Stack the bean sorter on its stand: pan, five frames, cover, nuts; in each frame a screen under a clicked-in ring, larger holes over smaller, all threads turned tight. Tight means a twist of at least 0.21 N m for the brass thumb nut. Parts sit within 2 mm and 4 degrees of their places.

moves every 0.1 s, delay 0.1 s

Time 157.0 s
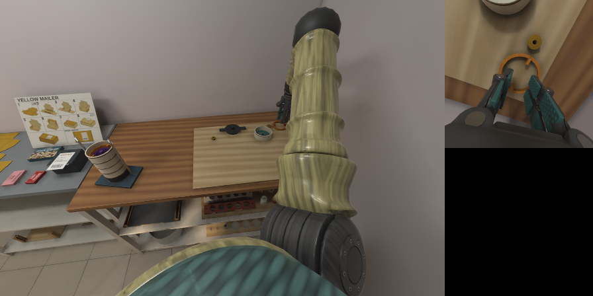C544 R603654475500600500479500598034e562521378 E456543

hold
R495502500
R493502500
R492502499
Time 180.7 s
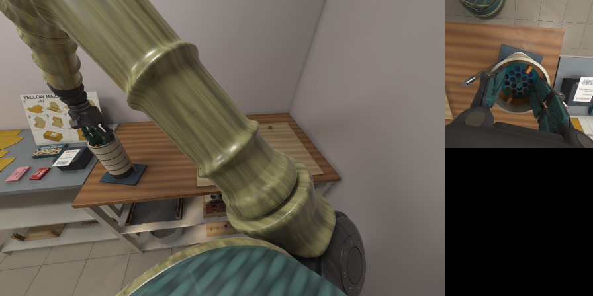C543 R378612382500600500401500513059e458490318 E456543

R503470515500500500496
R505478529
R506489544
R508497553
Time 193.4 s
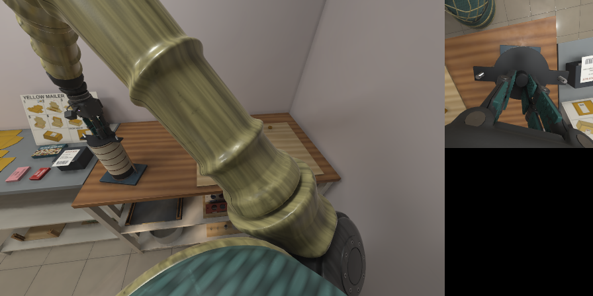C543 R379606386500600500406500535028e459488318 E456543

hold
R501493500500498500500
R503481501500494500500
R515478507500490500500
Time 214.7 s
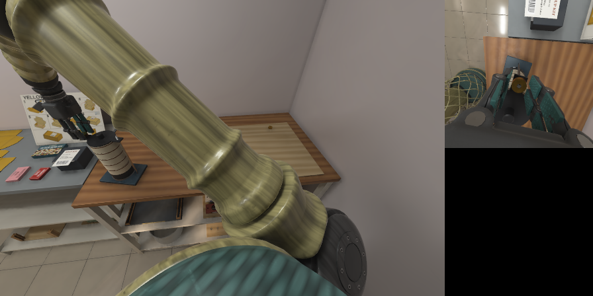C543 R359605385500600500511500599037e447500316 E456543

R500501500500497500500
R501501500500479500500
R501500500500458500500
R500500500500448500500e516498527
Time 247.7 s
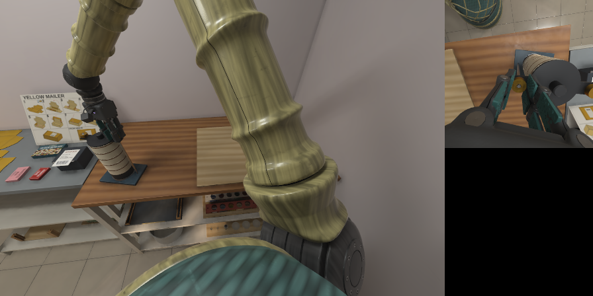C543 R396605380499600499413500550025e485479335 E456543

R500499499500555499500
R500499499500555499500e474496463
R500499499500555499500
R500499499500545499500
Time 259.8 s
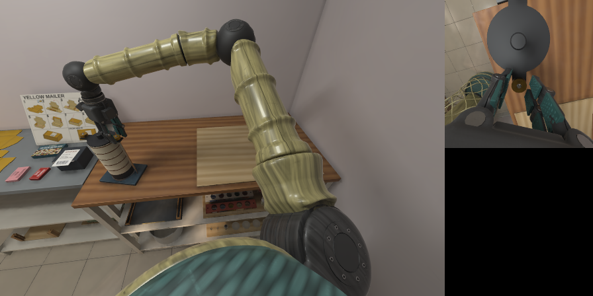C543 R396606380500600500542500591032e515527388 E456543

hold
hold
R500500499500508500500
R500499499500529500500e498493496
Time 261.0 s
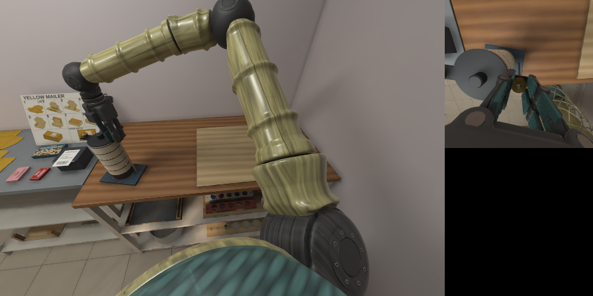C543 R396606380500600500589500455024e511512380 E456543

R499499500500553500500e494481486
R499499500500553500500
R499500500500553500500
R499500500500553500500e491479481
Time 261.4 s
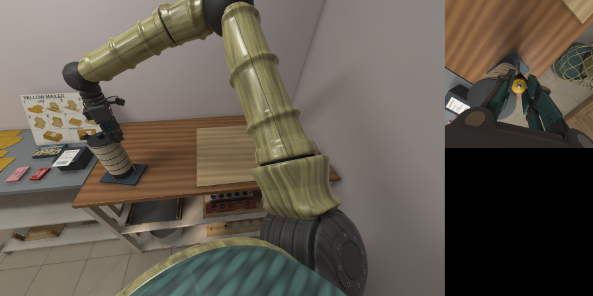C543 R396606380500600499529499404024e508503373 E456543

R499500500500554500500
R499500500500555500500e488479477
R499500500500554500500
R499500500500555500500e485478474
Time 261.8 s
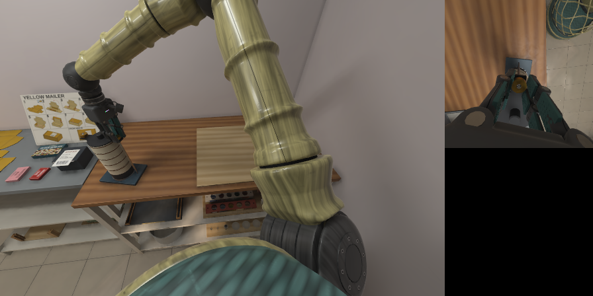C543 R396606380500600499451499413025e503494364 E456543

R499500500501550500500
R499500500501541500500e487485478
R499500500500532500500
R500500500500523500500
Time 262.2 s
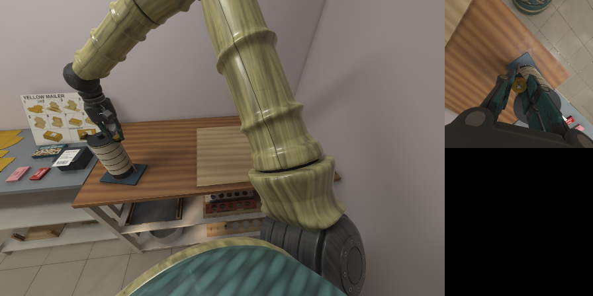C543 R396606380500600499410500456025e498488355 E456543

R500500499501514500500
R499500500501507500500
R499500500500504500500
hold
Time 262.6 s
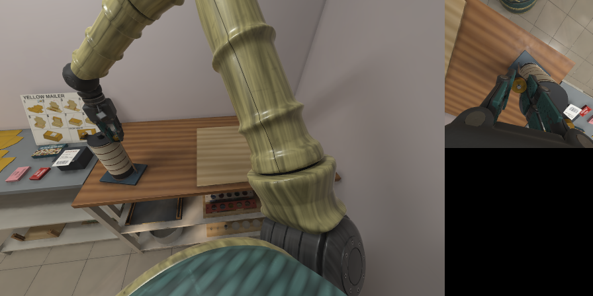C543 R396606380500600500405500468025e496486353 E456543

hold
R499499500500512500500
R499499500500523500500
R499499500500528500500e491492485
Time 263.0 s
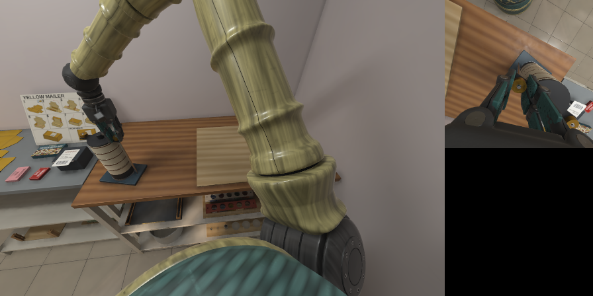C543 R396606380500600500401500484025e494485350 E456543

R499499500500528500500
R500499500500524500500
R499499501501518500500
R500499500501510500500
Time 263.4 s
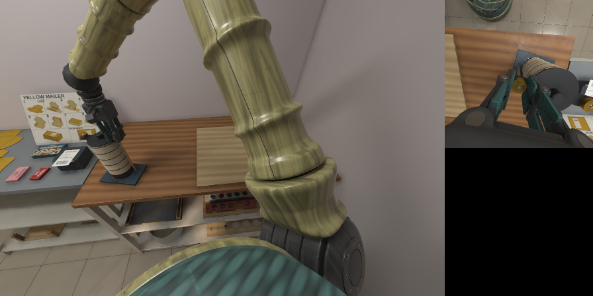C543 R396606380500600500401500516025e491482344 E456543

hold
hold
hold
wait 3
R499499500500501500515
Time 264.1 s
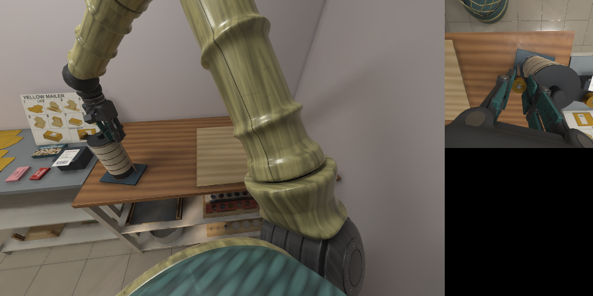C543 R396606380500600500402500519025e490482343 E456543

hold
R500500500
hold
R500500500500497500500
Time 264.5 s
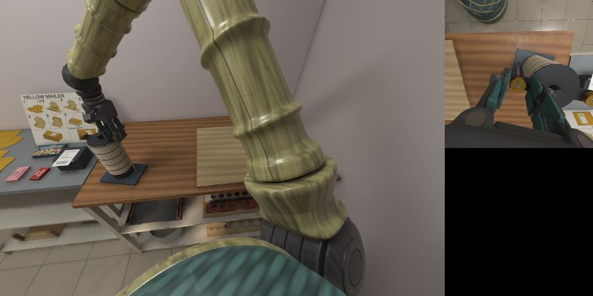C543 R396605381500600500402500520040e490482343 E456543

R500500499500479500500
R500500499500459500500e518512528
R500500500500449500500
R500500501500446500500
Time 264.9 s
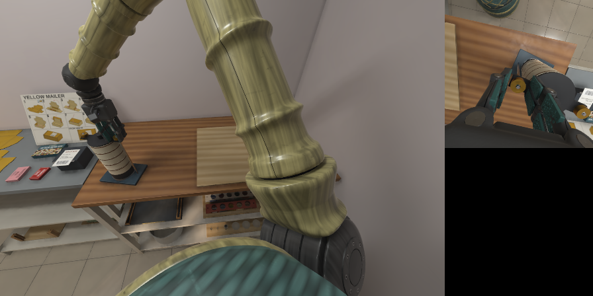C543 R396606380500600500402500479040e496487353 E456543

R500500500500445500500e519521531
R500500499500446500500
R500500500500446500500e515522527
R500499500501449500500
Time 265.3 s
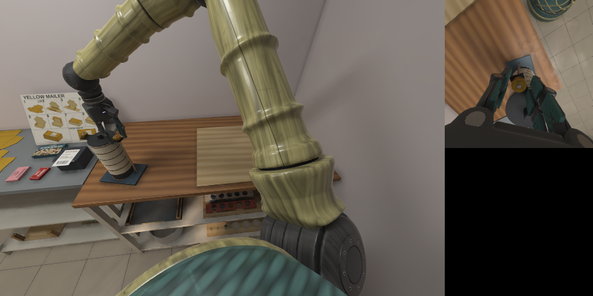C543 R396606380500600500450500413040e504495365 E456543

R500490500500463500500e512512515
R498480499500480500500e509504507
R490477500500486500500e500502502
R480481501500485500503e488506500
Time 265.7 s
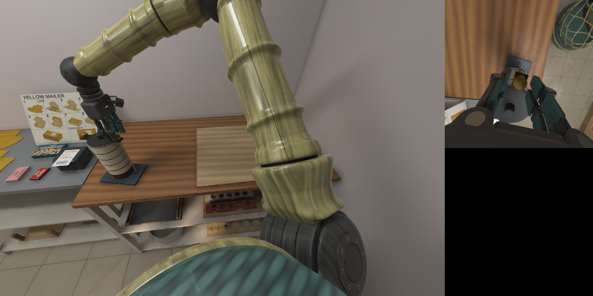C543 R395600381500600500497500400040e507499369 E456543

R468490503500484500503e476512500
R461498504500483499500e467517500
R457500504500483500500e463520499
R457500504501483500500e463522498
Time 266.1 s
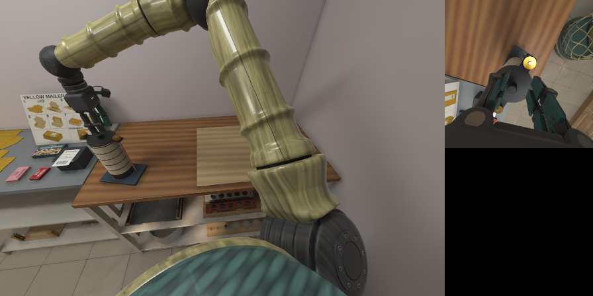C543 R381596382501600499522499402043e494506369 E456543

R458500505501483500500e463522496
R459501505500483501500
R468509503500484501500
R479518502501485501500
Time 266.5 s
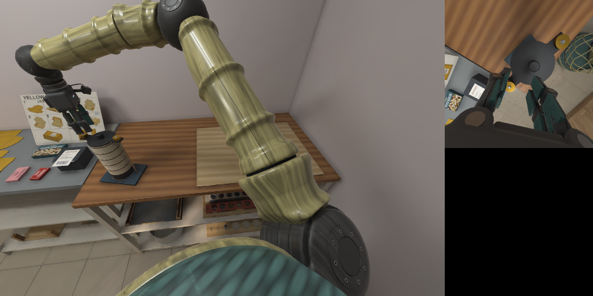C543 R363597384501600499547499412043e478516367 E456543

R490521500501488501500
R497520500501491501500
R500513500501495501500
R501504500500498500500
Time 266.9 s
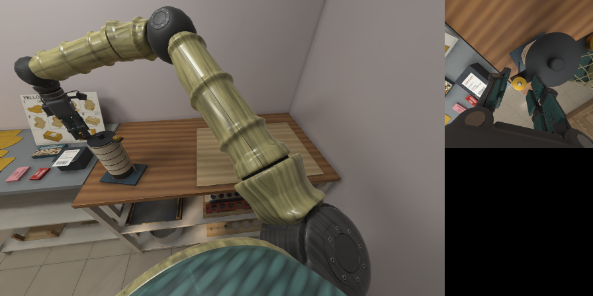C543 R359605385500600500561500421043e475520368 E456543

hold
hold
R500500499500500500460
R500500499500500500460
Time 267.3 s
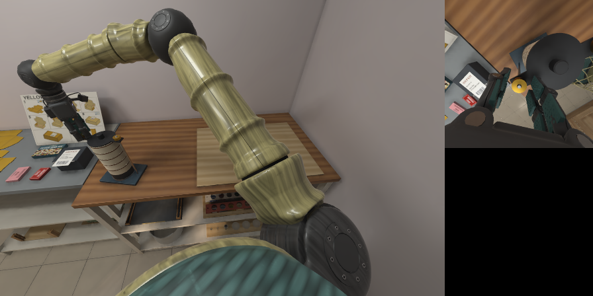C543 R359606385500600500562500421043e475520368 E456543

R500499500500500500460
R500499500500500500469
R499499500500503500500
R499499500500520500500e499497497
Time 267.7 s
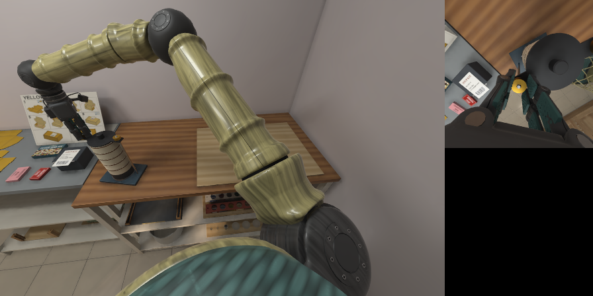C543 R359606385500600500560500420024e475520368 E456543

R499499499500539501500
R499500499500549500500
R499500499500551500500e494487486
R499500499500551500500
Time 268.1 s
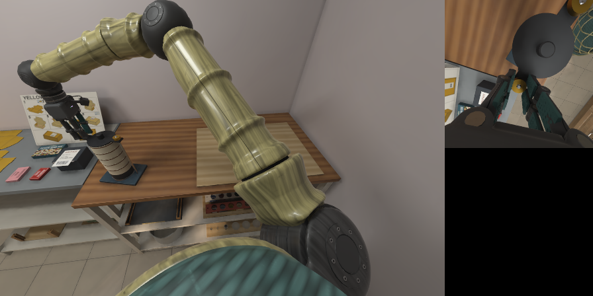C543 R359606385500600500498500400024e473516364 E456543

R499500500500551500500
R499500500500551500500e492487485
R499500500500552500500
R499500500500552500500
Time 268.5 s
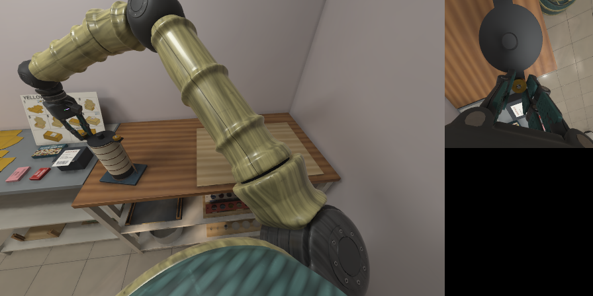C543 R359606385500600500429500429024e470510357 E456543

R499500499500551500500e491489481
R499500499500552500500
R499500500500553500500
R499500500500552500500e488489479
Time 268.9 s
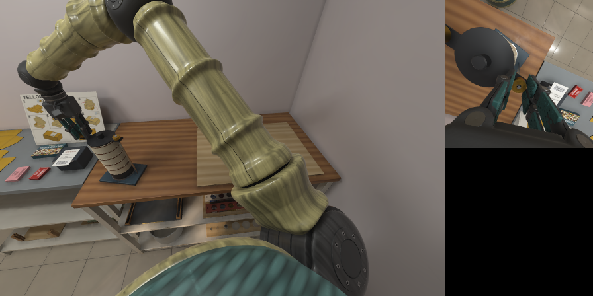C543 R359605385500600499400500498024e466504348 E456543

R499500499500551500500
R500499499500544500500
R500499499500535500500e492495485
R500499499500526500500
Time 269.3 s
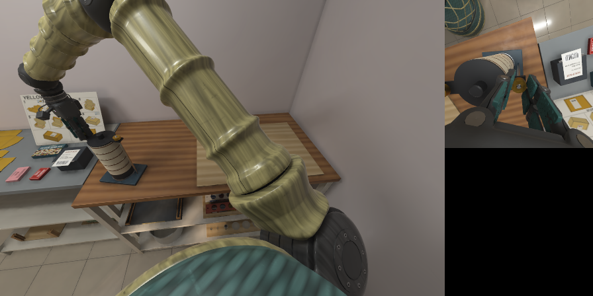C543 R359606385500600500417500556024e462501341 E456543

R500499500500520500500
R500499500500512500500
R500499499500504500500
hold
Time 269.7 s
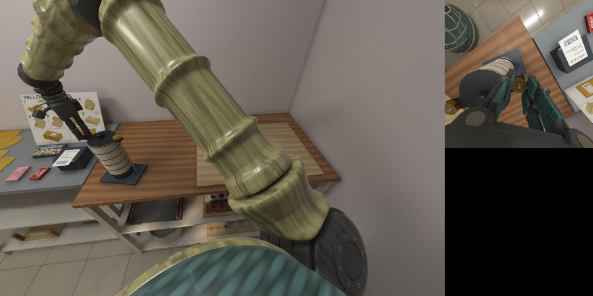C543 R359606385500600500428500570024e461501339 E456543

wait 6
R500499499500502500500
R500499499500510500500
R500499499500520500500
R500499499500526500500
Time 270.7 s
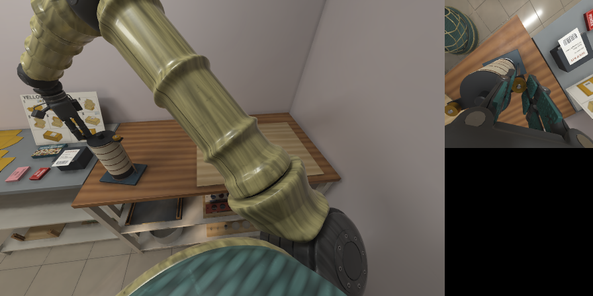C543 R359606385500600500435500576025e459500336 E456543

R500499499500528500500e494497489
R500499499500522500500
R501499499500517500500
R501499499500511500500
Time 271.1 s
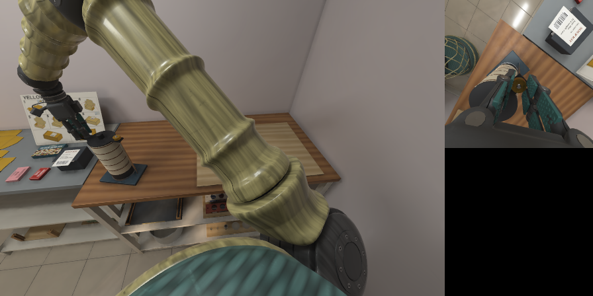C543 R359606385500600500463500593025e457500332 E456543

hold
hold
R501499499500518500500
R501499499500533500500
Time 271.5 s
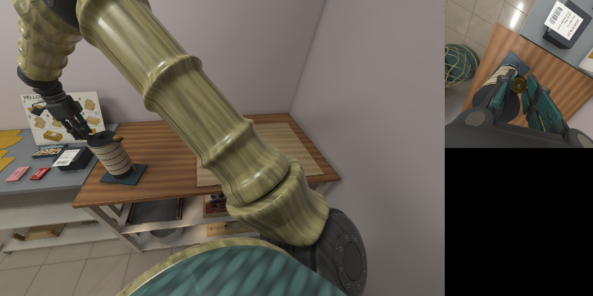C543 R359606385500600500472500596025e456499330 E456543

R501499499500529500500
R500499499500519500500
R501499499500510500500e499500498
hold
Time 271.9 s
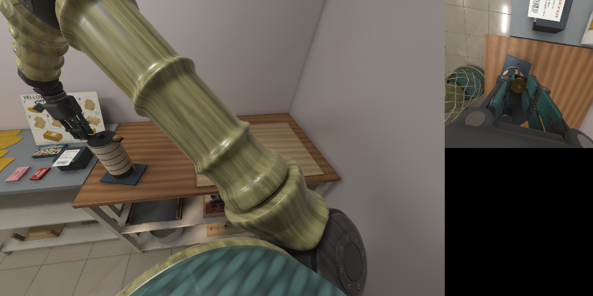C543 R359606385500600500508500600024e454499327 E456543

hold
hold
R501499499500501500522
hold
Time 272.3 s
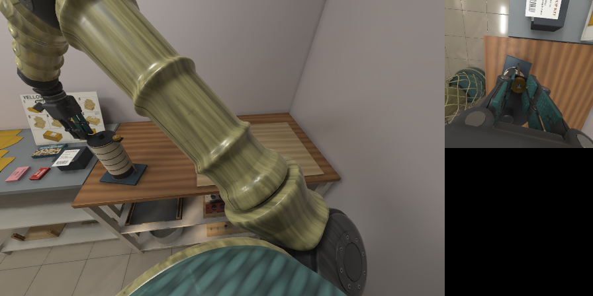C543 R359605385500600500510500600026e454499327 E456543

hold
R500500500
R500494500
R500483500
